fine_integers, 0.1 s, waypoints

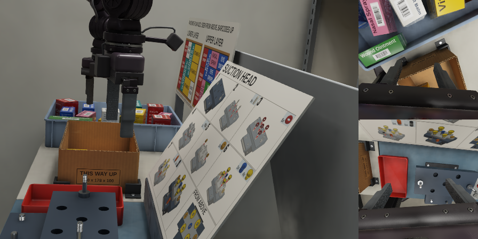R 408 -348 220, 0 0 -100, 0 -100 0, 110. L 474 173 149, 1 0 -100, 75 -66 0, 64. Base. Camera 227 -1131 409, 34 91 -22, 94 -33 9
40816,-34845,22014,-31404,4,40,11000,47424,17294,14949,-28625,-12929,-165,6380,0,0,0

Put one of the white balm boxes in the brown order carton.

40823,-34914,22002,-31414,7,20,11000,50198,23000,15013,-26367,-17024,-113,6380,31,-56,0
